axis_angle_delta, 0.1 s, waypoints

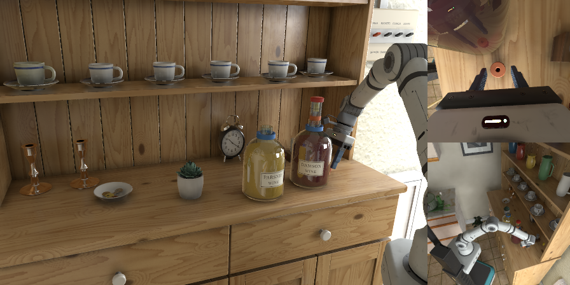R 319 -545 44, 27 22 -94, 63 -78 0, 54. Base. Camera 339 780 521, 30 -90 -31, -95 -31 1

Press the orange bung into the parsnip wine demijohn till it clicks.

position: 0.1 0.3 -0.8; rotation: -0.21 0.76 -0.62 0.5
base: 0.0 0.0 0.0
